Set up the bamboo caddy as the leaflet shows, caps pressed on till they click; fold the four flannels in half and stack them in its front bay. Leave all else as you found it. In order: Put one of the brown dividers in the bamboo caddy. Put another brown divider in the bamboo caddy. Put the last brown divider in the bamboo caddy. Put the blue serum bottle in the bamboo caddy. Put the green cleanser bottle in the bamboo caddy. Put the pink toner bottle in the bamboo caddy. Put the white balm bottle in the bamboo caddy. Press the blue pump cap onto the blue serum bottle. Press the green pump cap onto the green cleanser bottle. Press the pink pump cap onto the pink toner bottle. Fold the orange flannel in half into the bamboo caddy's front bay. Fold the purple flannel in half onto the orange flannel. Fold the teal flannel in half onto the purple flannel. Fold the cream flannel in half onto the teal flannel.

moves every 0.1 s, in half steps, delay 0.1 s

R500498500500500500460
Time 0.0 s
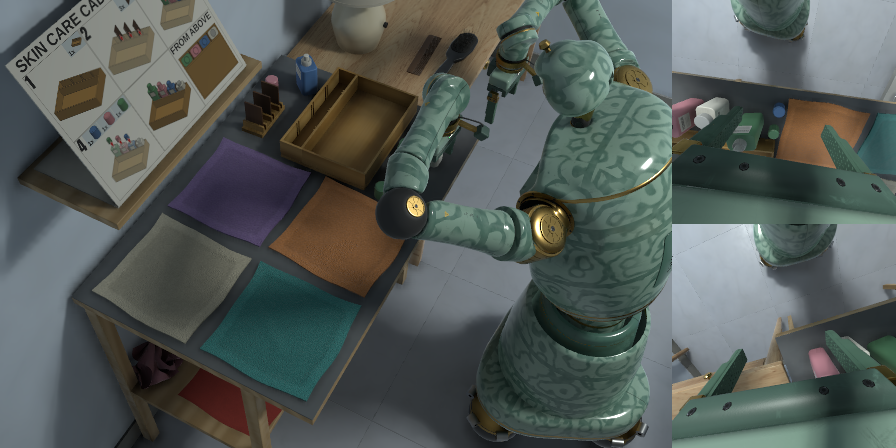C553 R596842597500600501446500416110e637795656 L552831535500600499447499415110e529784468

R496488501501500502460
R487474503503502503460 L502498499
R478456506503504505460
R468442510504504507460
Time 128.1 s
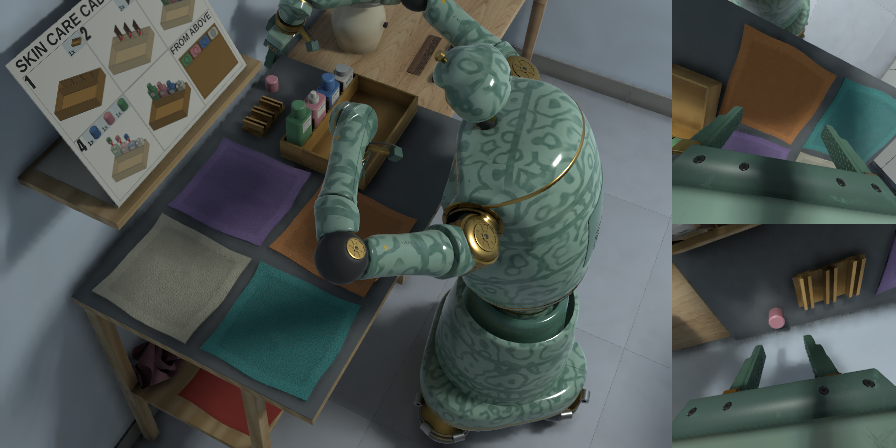C553 R457847640471594516452500412054e544799644 L507831515500600499471499404110e502784443

R487562517
R493556511
R497544503
R499530502
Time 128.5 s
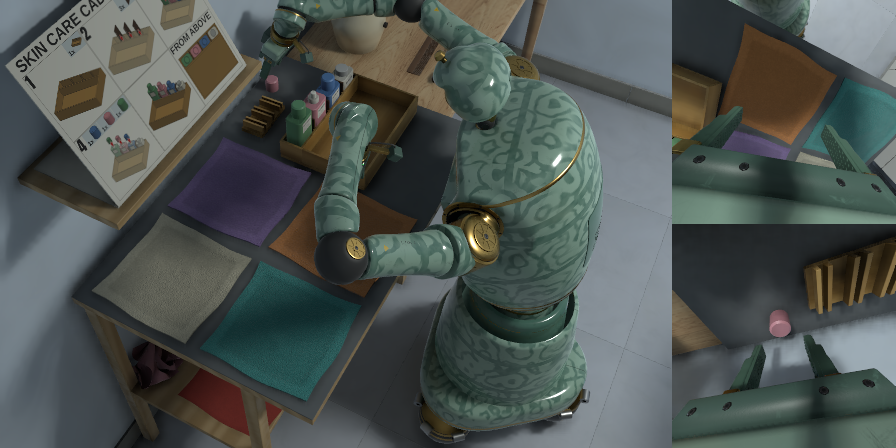C553 R454859644470594516452500412054e542805645 L507831515501600499471499404110e502784443

R500514500
hold
hold
hold
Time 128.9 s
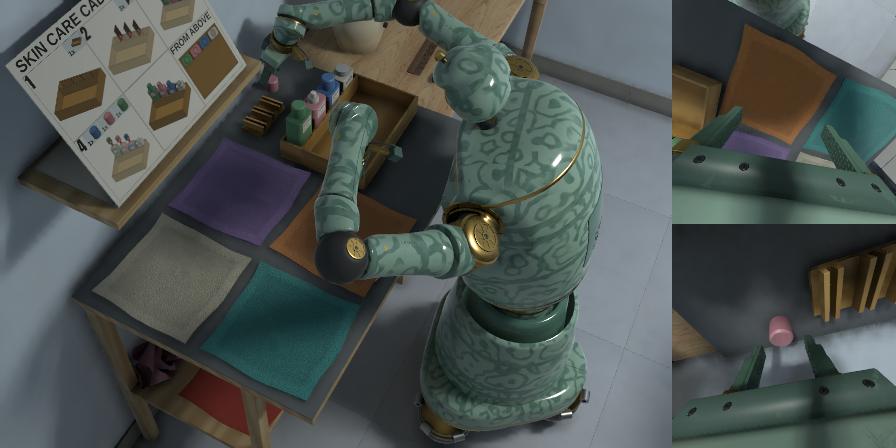C553 R454864644470594516452500412054e542807645 L507831515501600499471499404110e502784443

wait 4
R504512501
R504526501
R502534501
R502530501
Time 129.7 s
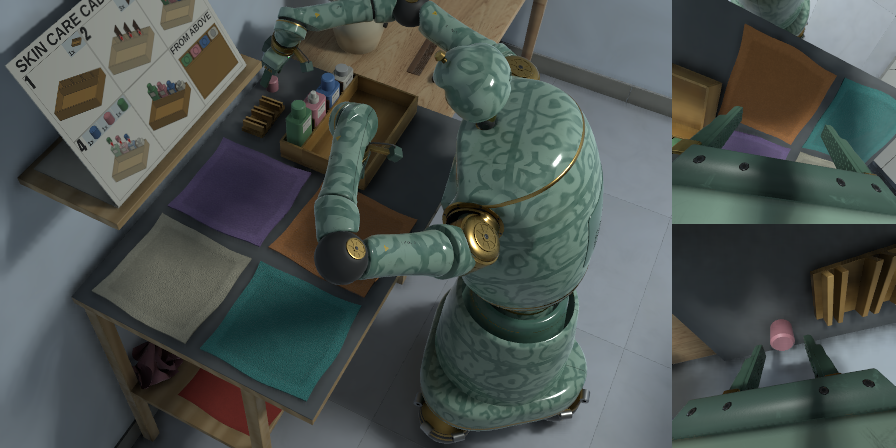C553 R454866644470594516452500412054e542808645 L507831515501600499471499404110e502784443

R502518501
hold
hold
R502498501500500500460
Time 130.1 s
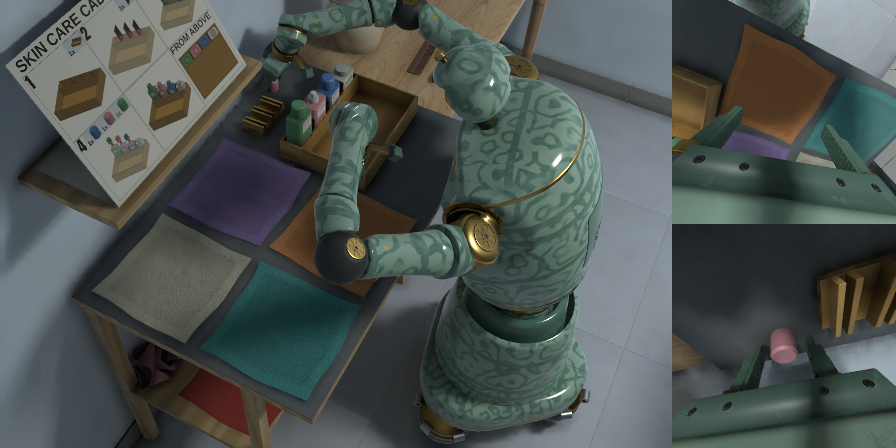C553 R454871644470594516452500412054e542811645 L507831515501600499471499404110e502784443

R502498501500500500460
R502498501500500500460
R501498498500500500490
R500498500500500500490
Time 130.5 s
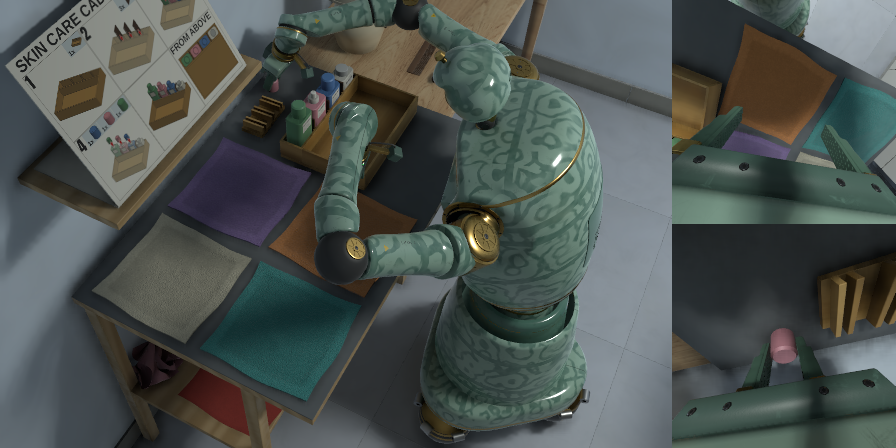C553 R454871644470594516452500412033e542811646 L507831515501600499471499404110e502784443

R500498500500500500490
hold
hold
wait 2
R502482499
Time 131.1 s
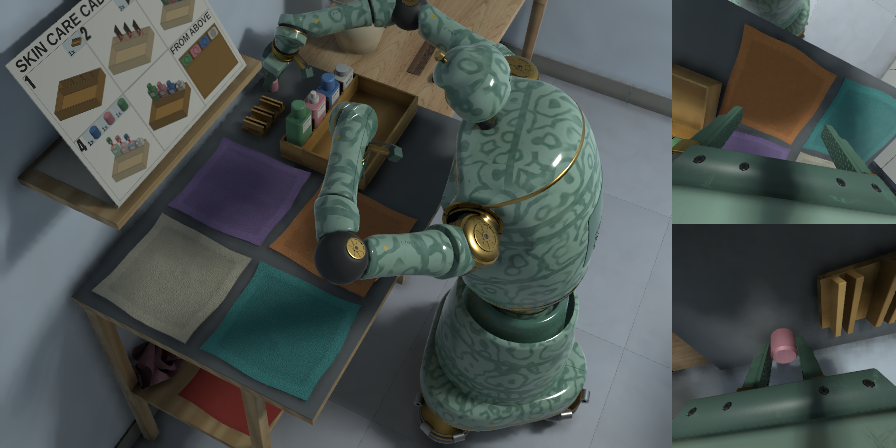C553 R454871644470594516452500412033e542811645 L507831515501600499471499404110e502784443

R505464497
R505446497
R505436497
R505428489
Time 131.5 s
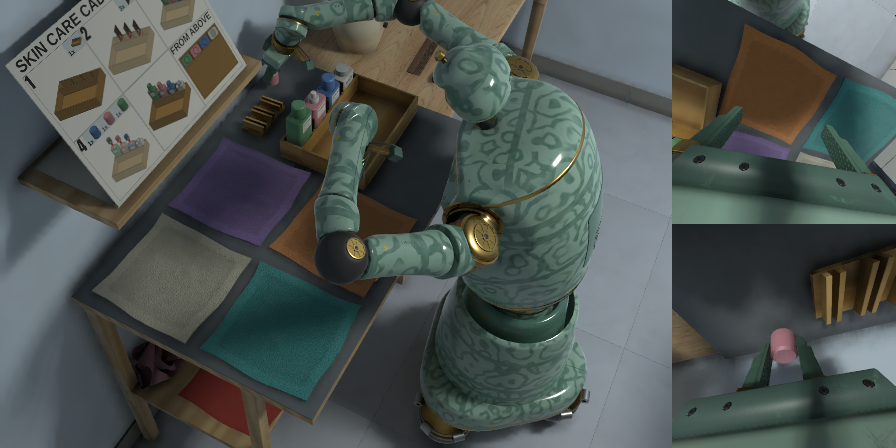C553 R455862644470594516452500412033e543807645 L507831515501600499471499404110e502784443

R508426479
R510426470
R510428463
R508430461
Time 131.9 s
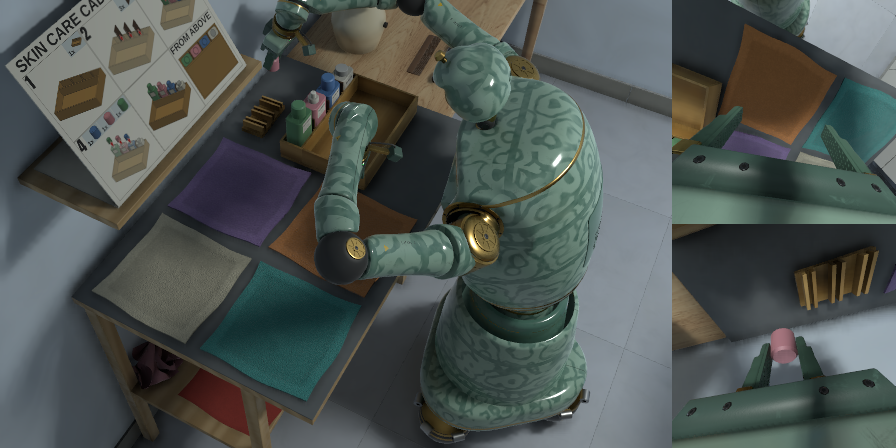C553 R456845638470594516452500412033e544797643 L507831515501600499471499404110e502784443

R511432459
R521446454
R529464448
R536482441
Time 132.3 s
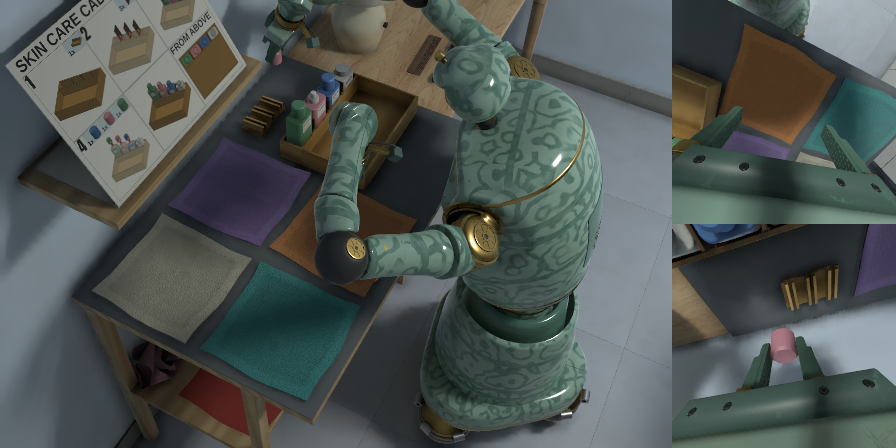C553 R460834628470594516452500412033e546789641 L507831515501600499471499404110e502784443

R542492435
R545496431
R547498434
R555498442
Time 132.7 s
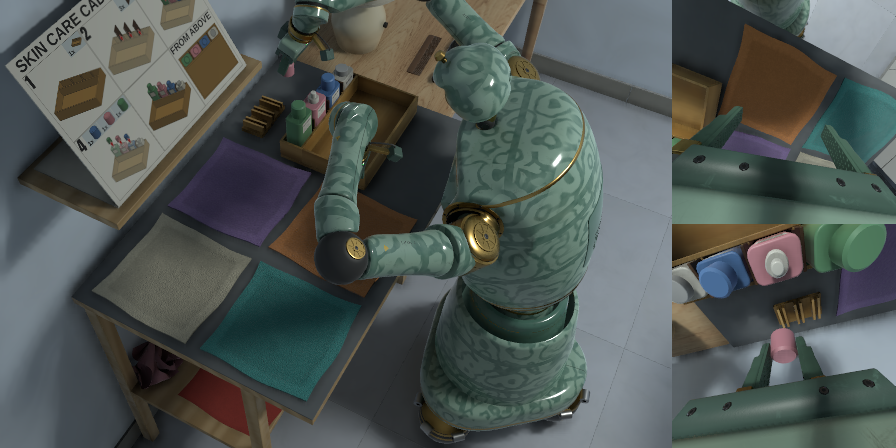C553 R468832616470594517452500412033e548787642 L507831515501600499471499404110e502784443

R560498452
R557502464
R551506472
R533514484
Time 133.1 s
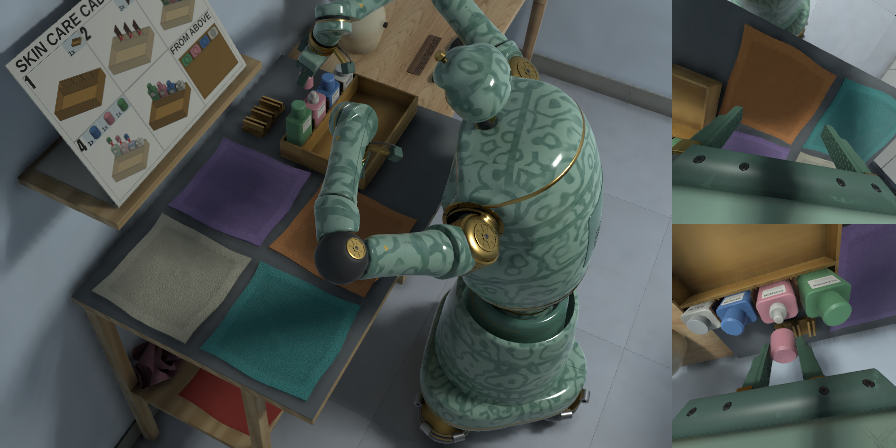C553 R480833606469594517452500412033e552784644 L507831515501600499471499404110e502784443

R517518492
R505512497
hold
hold
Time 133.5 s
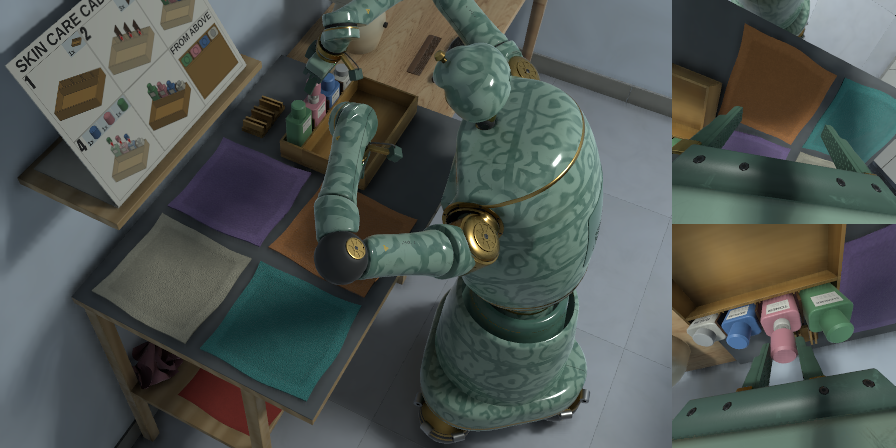C553 R483836605470594516452500412033e553785646 L507831515501600499471499404110e502784443

hold
R500502500
R500508500
R501510498
R501510498
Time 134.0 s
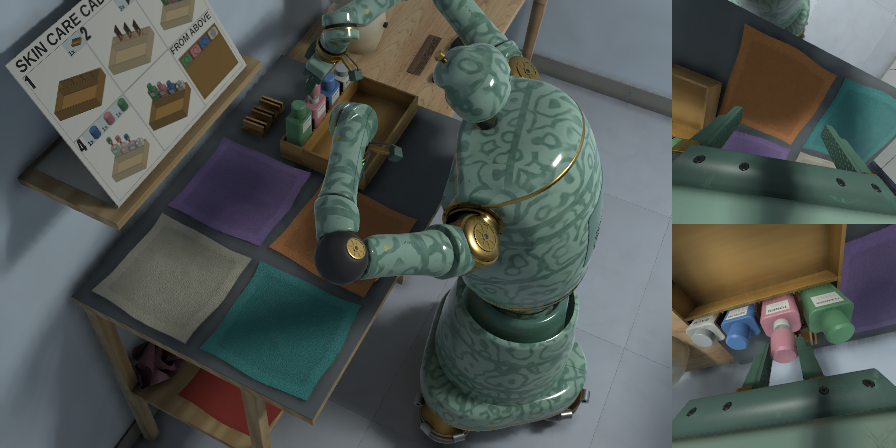C553 R483836605470594516452500412033e553785646 L507831515501600499471499404110e502784443

R502510501
R502510501
R502510501
R501510498
